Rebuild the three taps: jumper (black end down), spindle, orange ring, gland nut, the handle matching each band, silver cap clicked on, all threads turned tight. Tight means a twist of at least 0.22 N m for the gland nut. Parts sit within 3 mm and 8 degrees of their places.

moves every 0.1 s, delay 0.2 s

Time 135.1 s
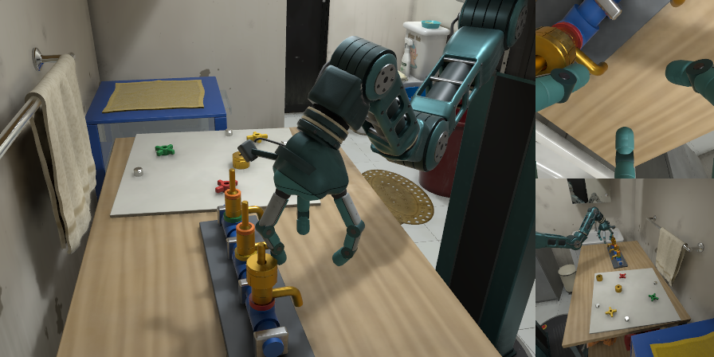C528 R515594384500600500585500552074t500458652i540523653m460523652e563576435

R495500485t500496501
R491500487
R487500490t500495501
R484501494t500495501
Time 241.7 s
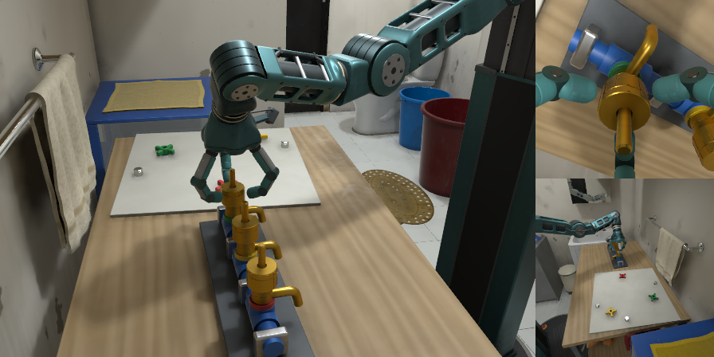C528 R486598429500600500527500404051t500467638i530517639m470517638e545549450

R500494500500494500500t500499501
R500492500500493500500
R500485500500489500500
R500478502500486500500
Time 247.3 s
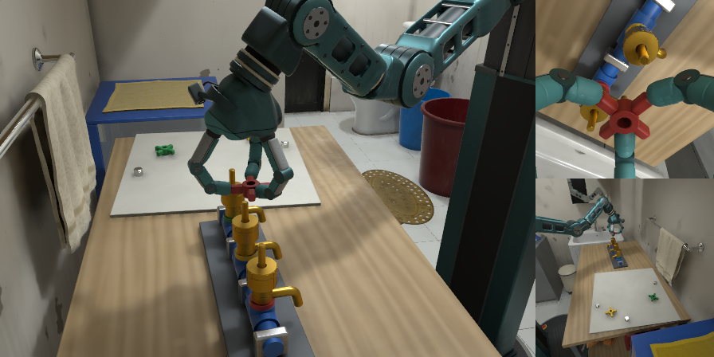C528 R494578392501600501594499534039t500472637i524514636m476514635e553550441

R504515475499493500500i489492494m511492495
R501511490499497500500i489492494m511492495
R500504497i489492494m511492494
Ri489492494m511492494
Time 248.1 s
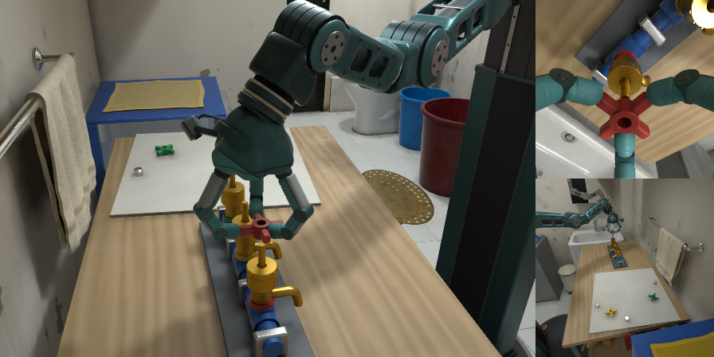C528 R497583377500600500587500549039t500472636i524514636m476514636e555540434

R500508500501501502500i469481469m532480470
R500509500i469481470m532480470
R500511500i469481470m533480469
R499513500m533480469
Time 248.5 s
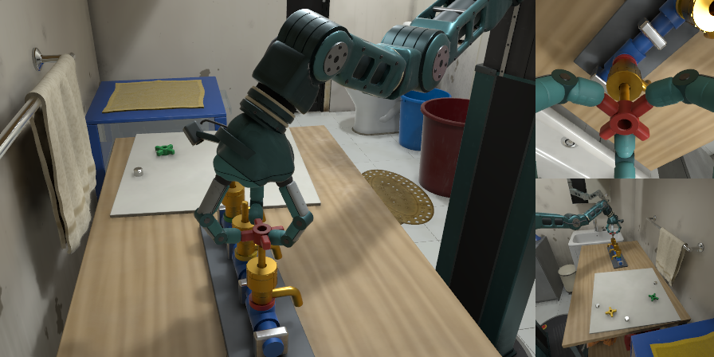C528 R497585377498600501588501548039t500473636i523514636m475514636e556542434

R500518501m533480469
R500524501
R500525500m533480470
R500523500
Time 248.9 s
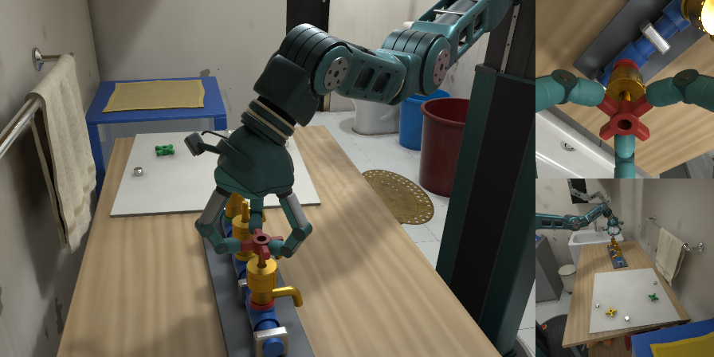C528 R497590377498600500588502548039t500473636i523514636m475514636e556544434

R501519500
R501517500
R501515500
Rt500524483i468482469m533481469
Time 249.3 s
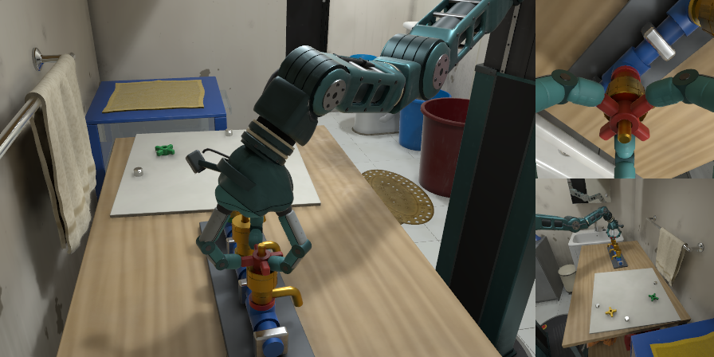C528 R497595377497600500588502548039t500473636i524514636m475514636e557546435

hold
hold
R500508500t500513492i481489487m520488487
R500502500t500501500i499500501m501499501
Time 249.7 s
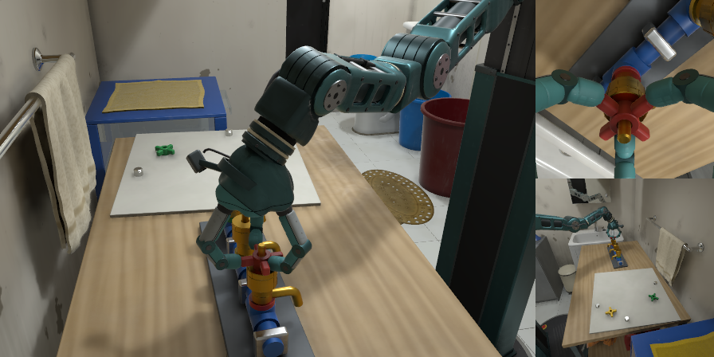C528 R497595377497600499588503548039t500473636i524514636m475514636e557546435

R500501500t500499500i501500500m500500501
Rt500498500i501501500m499500500
Rt500497500i501501500m499501500
Rt500497500i502501500m498501500
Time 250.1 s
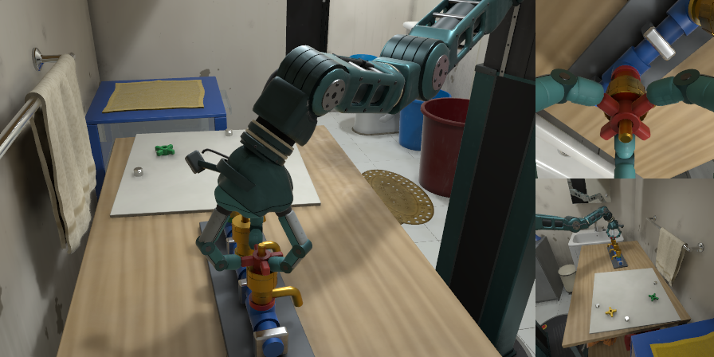C528 R497595377498600501588501548041t500472636i525514636m474515637e557546435

R500500500t500494501i505503503m495503504
R500499500t500495502m495503505
R500493500t500497502m498501502
R500485501
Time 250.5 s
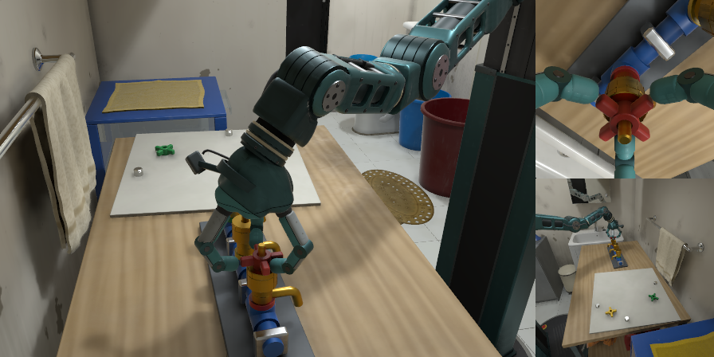C528 R497595377498600501588501548049t500467637i528516638m471517638e557546435

R500472504
R500463510500502500500t500500501
R499463525500507500500
R499472541500511500500
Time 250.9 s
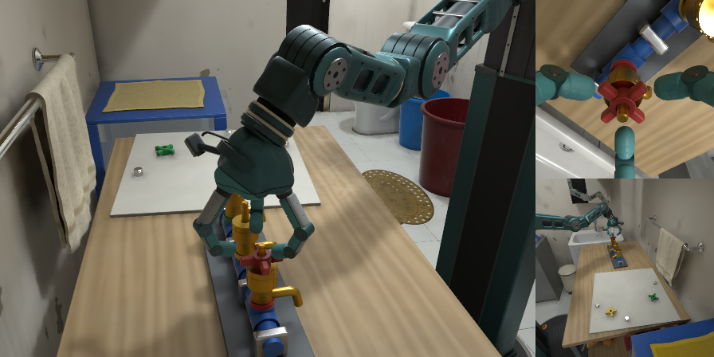C528 R497585379498600501588502547053t500465639i530517639m470517639e556545435

R499486553500514500500
R499497558500515499500
R500506559500516499500
R499510559501516499500
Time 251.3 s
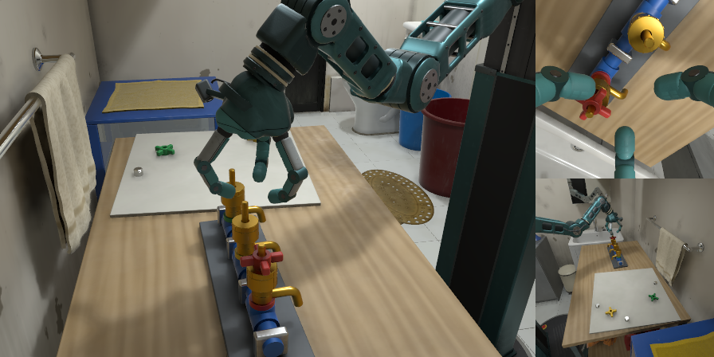C528 R497577398497600500595502531053t500465639i530517639m470517639e555555442

R499512559501515499500
R498512559501515499500
R499513558501516499500
R499512558501516500500
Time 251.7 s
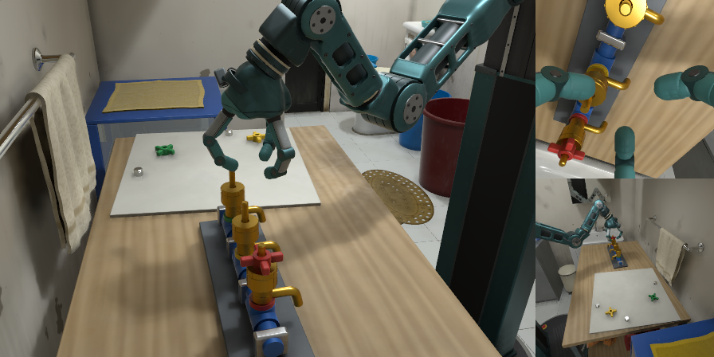C528 R497580419498600500599502512053t500465639i530517639m470517639e554565451

R499512558500515500500
R499512558500515500500
R499512558500515499500
R499512557501515499500
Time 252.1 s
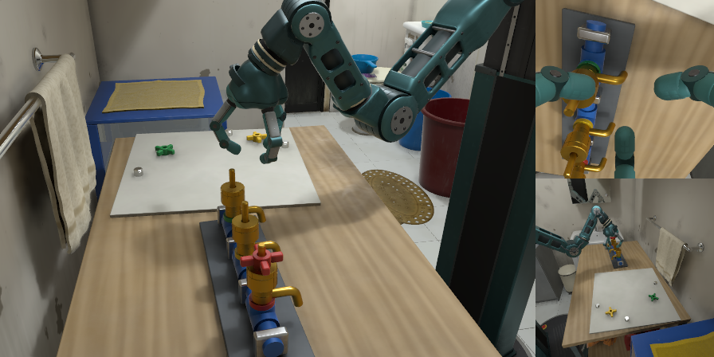C528 R496585443498600500599502490053t500465639i530517639m470517639e555574463

R499512557501515499500
R499512557500515500500
R498511557500515500500
R499511558501515500500
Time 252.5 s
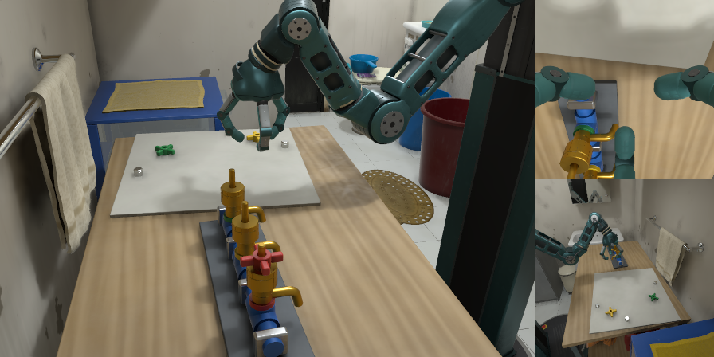C528 R496591469499600500594501466053t500465639i530517639m470517639e556581478

R499511557501515500500
R499512557500515500500
R498512557500516500500
R499512557500516499500
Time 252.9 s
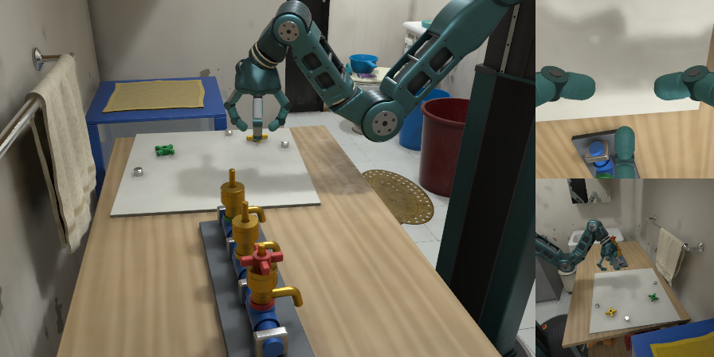C528 R495595490499600500586501449053t500465639i530517639m470517639e557584486

R499511557501515500500
R499511557501515500500
R499511557501515500500
R499512557500515500500
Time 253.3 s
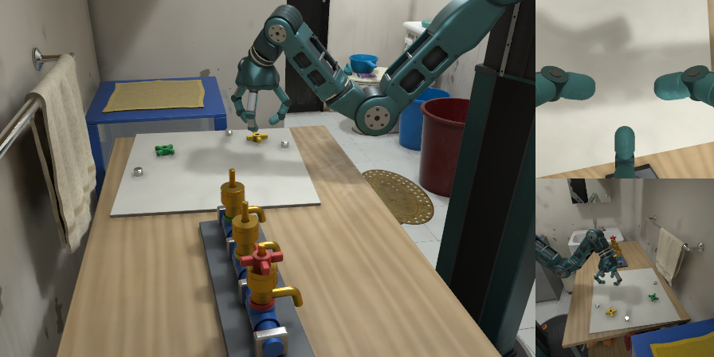C528 R495600514499600500573500431053t500465639i530517639m470517639e558585497

R499515555500514500500
R499519551500513500500
R499521537501510500500
R500520521501506501500
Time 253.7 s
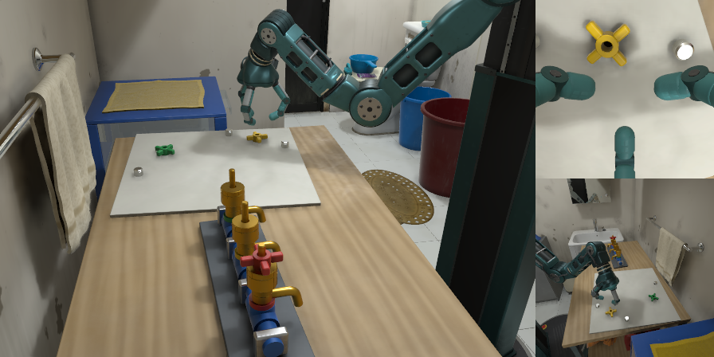C528 R495605537500600499557499418053t500465639i530517639m470517639e558584508

R500513508
hold
hold
R500500499
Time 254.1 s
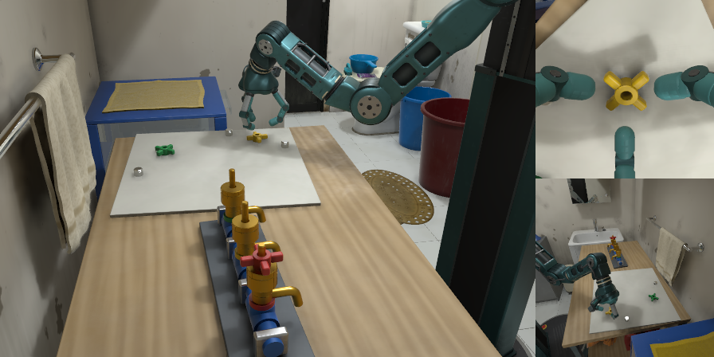C528 R494612545500600500550500414053t500465639i530517639m470517639e559585512

hold
hold
hold
R500500499
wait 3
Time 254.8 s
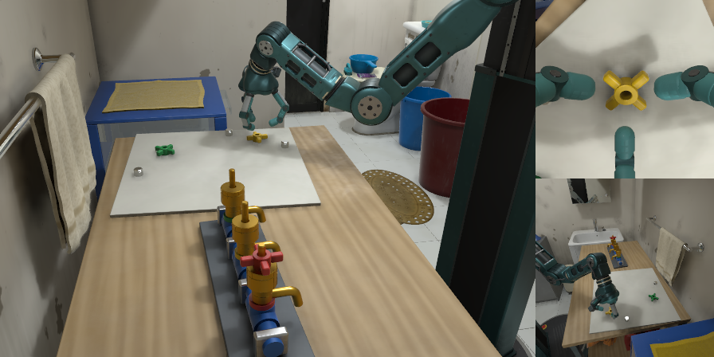C528 R494612545499600500551501414053t500465639i530517639m470517639e560585512

R501510500500500499500
R501521501t500503497i497499497m502499497
R501525500t500506497i496497497m504498497
R500519500t500505498m504498498
R500511500i496498499m504498499
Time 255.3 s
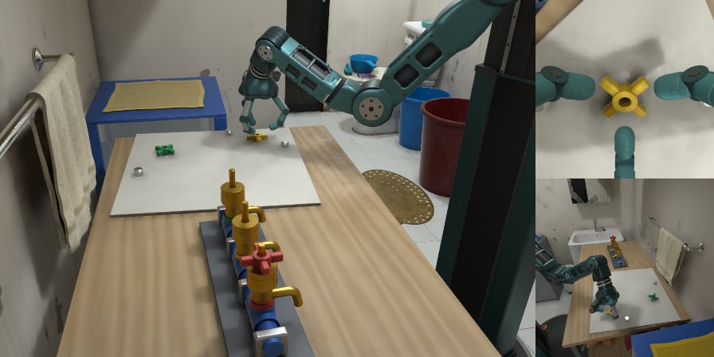C528 R495618545500600500551500414050t500467638i529517638m471517638e561586511

Ri496497500m505497500
Rm501500500
Rt500497501i499500500m501499500
Rt500501499i495497497m506497497
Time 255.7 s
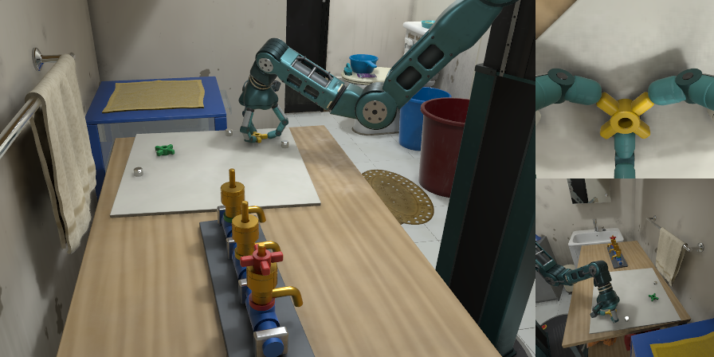C528 R495622545500600500551500414042t500471637i525514637m475514637e562587511

Rt500505497i490494494m511493493
R500499500t500509495i487493492m514492491
R500493500t500508497
R500485498500499500500t500507497
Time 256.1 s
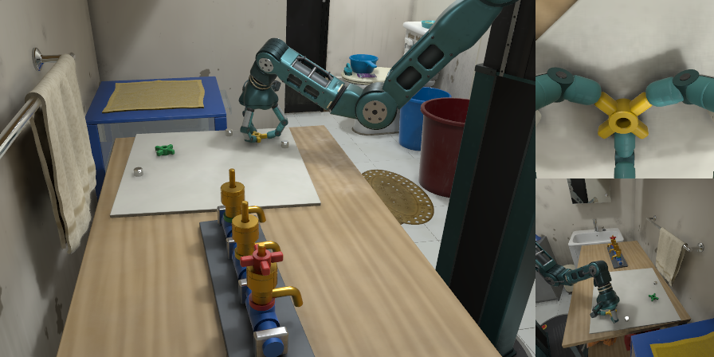C528 R495622545500600500551500414040t500471636i524514636m476514636e562587511

R500476488500497500500m513493493
R500471475500495500500
R500473460500494500500
R500478449500494499500
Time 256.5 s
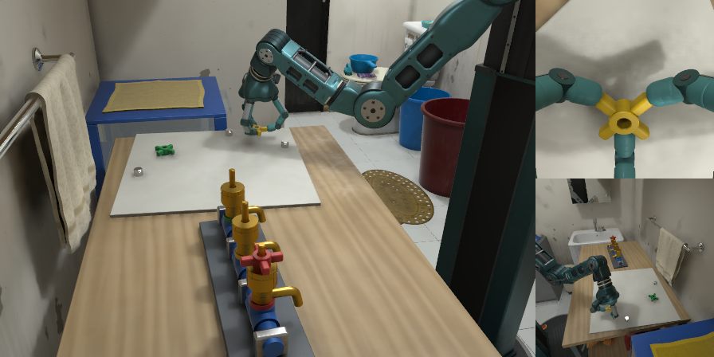C528 R495615542500600500553500415040t500471636i524514636m476514636e561586511

R500483443500494499500
R499484442499494500500
R500486442499494500500
R500486442499494499500
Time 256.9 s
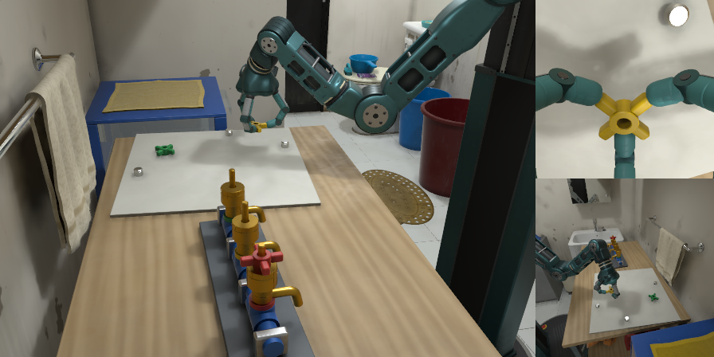C528 R494605518500600501561501421040t500471636i524514636m476514636e559586500

R500486442500494499500
R499485442500494500500
R499485442499494500500
R499485442499494500500
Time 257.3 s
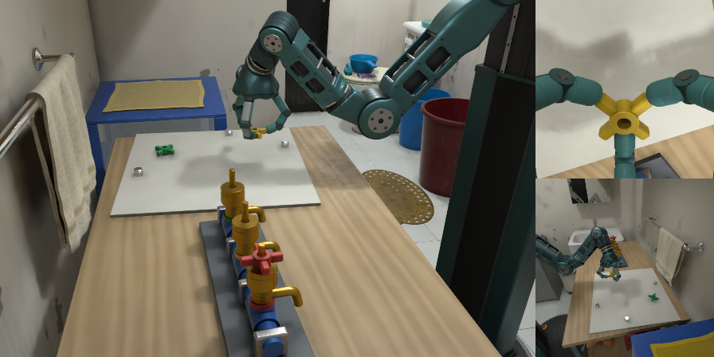C528 R494600497500600501567500425040t500472636i524514636m476514636e557585491

R500486443500494500500
R500486443500493500500
R500486443499493499500
R500485442499494500500
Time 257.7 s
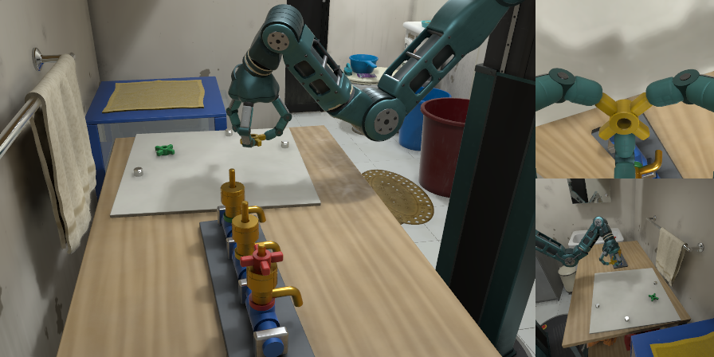C528 R494593471500600501574501433040t500472636i524514636m476514636e554579475

R500485442500495500500
R500485442i487494492m513494493
R499485443i487494492m513494493
R499485443499502500500i487494492m513494493
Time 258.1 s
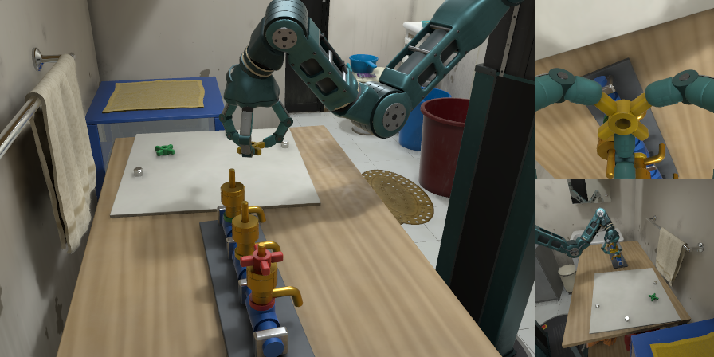C528 R494587447501600501578500438039t500471636i523513636m476514636e552571462

R499486443499506500500i487494493m513494493
R500486443499509500500t500505498i489495494m511495495
R500489445499511501500t500506497i488494493m513494494
R500492448500511501500i487494492m513494493
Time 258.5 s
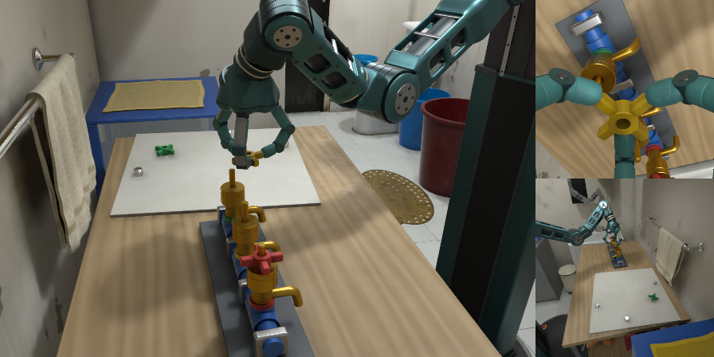C528 R494581423501600500574500432039t500471636i523513636m476514636e551556447

R500501459500510500500i487494492m513494493
R500510472499508500500i487494492m513494493
R500512487499505500500i487494492m513494493
R500506495i487494492m513494493
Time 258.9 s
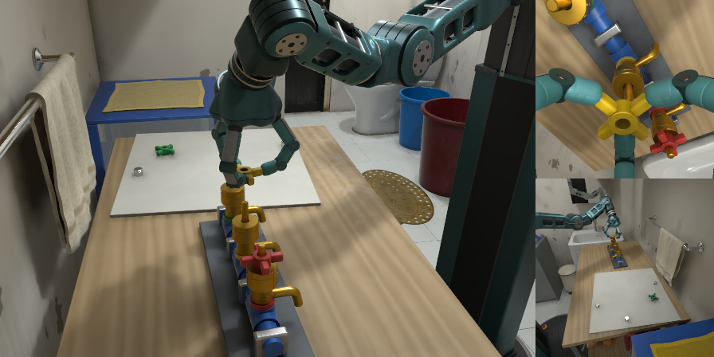C528 R494580407501600501564500423039t500471637i523513636m476514636e550541438

Rt500505497i490496494m511496495
Rt500503498i491497495m510497496
Ri491497495m510497496
Ri491497495m510497496
Ri491497495m509497496
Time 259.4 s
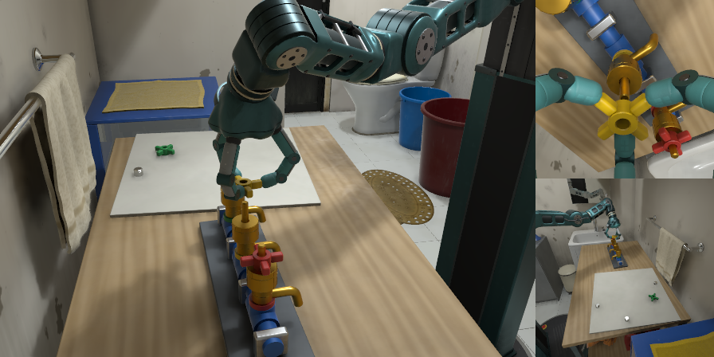C528 R494583404500600500562500422039t500471636i523513636m476514636e551536437

R500501501i491497495m509497496
Ri491497495m509497496
R500500501i491497495m509497496
Ri491497495m509497496
Ri491497495m509497496
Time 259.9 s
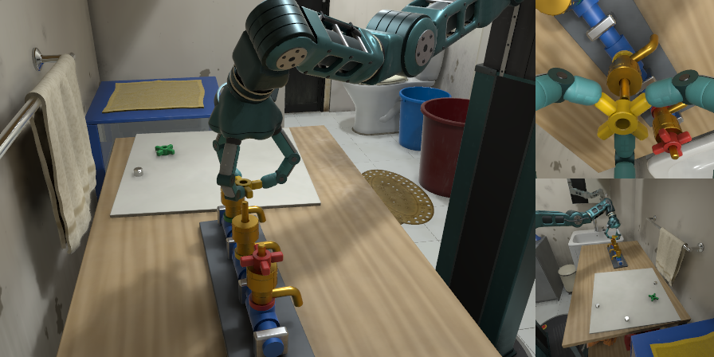C528 R494583405500600500562500422039t500471636i523513636m476514636e551537437

R500501500t500507496i487494492m514494493
R501504500502500500500t500514492i479490485m522490486
R502506500503500499500t500518490i475487480m526487481
R501507499i475487480m526487481
R500509499i475487481m526487481
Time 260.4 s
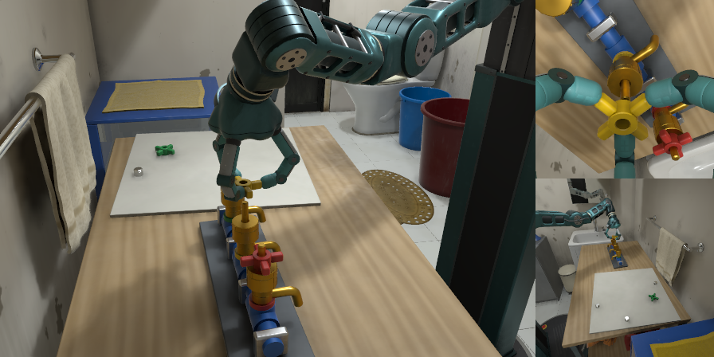C528 R494584405501600502562501422039t500471636i523513635m476514636e551536436

R500512500i475488481m527487481
R500515501i475488480m527486480
R500519500i474487479m528486479
R500524500t500518490i472486476m531484476
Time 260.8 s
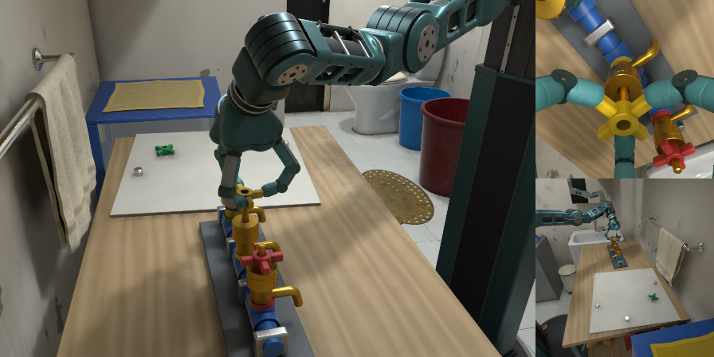C528 R494588405501600503562501422038t500473635i523513635m475514636e551536436

R500525500t500520488i469484471m533483471
R500523500t500522487i468484469m534482468
R500520500i468484469m535482468
R500517500t500521488i468484469m535482469
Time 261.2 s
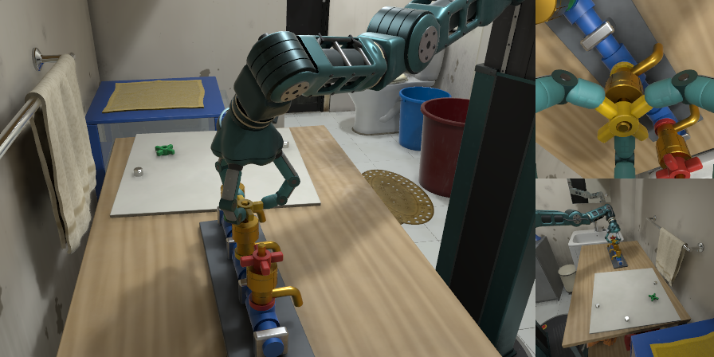C528 R494593405501600502562501422038t500474634i523513635m475514636e551536436

R500514500t500522487i469482471m533481470
hold
hold
R500507500t500515492i477487483m525486483
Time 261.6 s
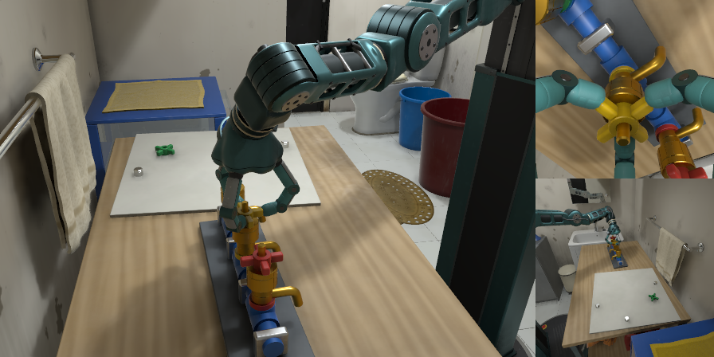C528 R494595405500600501562501422038t500474634i523513635m475514635e551535436

R500502500t500504498i493496497m508496497
R500501500t500499500i500500501m501500500
Rt500499500i501501500m499500500
Rt500498500i501501500
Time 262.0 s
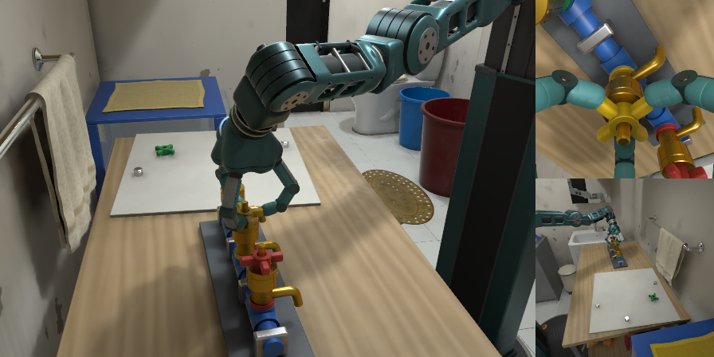C528 R494595405501600502562501422038t500474634i523513635m475514636e551537437

Rt500498501i502501500m498501501
Rt500496503i505503503m497502503
R500500500t500495504i505503503m496502504
R500494500m496502504
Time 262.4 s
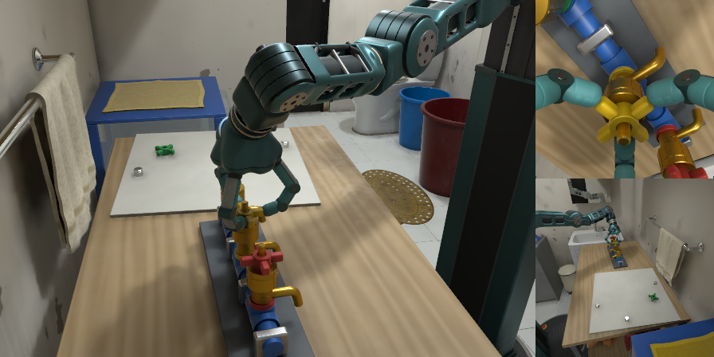C528 R494595405501600502562501422043t500470635i525514636m473516636e551537436

R500488500m496502504
R500484500m498501502
R500482500t500500501m500500499
R500483500m501499499
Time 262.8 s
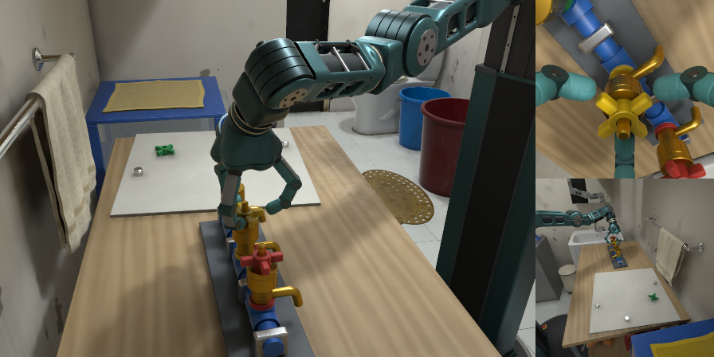C528 R494592405501600502562501422052t500466638i529517638m469518640e551537436

R500485500m501499499
R500491500
hold
hold
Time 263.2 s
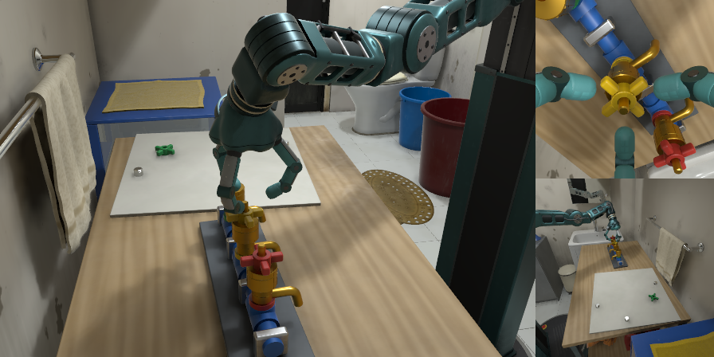C528 R494586405501600502562501422052t500466639i529517639m470517640e551535436

hold
hold
R500501500e501498500
Re501494501
Re501490501
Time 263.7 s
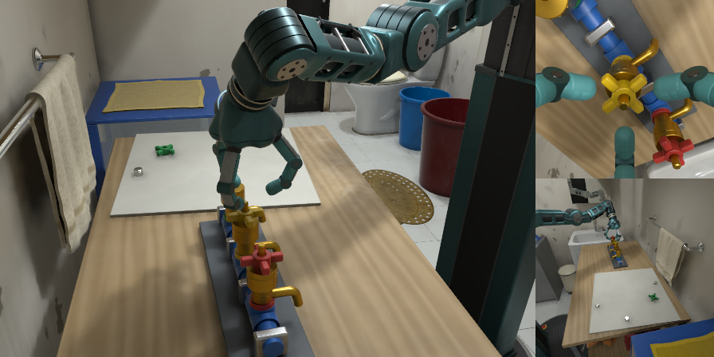C528 R494585405501600503562501422052t500466639i529517639m470517640e551535436

Re501487501
Re501486501
R500500500e501487501
R500499500e501490500
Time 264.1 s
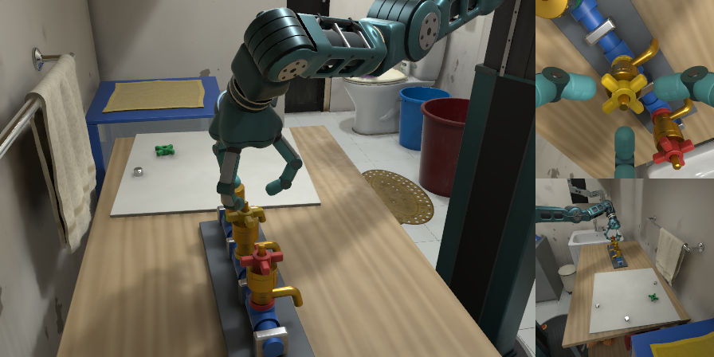C528 R494585405501600503562501422052t500466639i529517639m470517640e551529436

R500499500e501495501
hold
hold
hold
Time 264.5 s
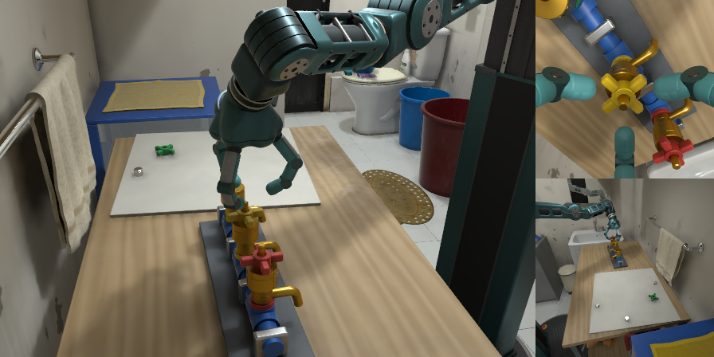C528 R494585405501600503562501422052t500466639i529517639m470517640e551527436

R499492502t500497504i504502507m496502506
R497486507t500490513i509505514m492505513
R490488522500499501500t500488512i510506512m491505511
R484496537500497502500m494503507
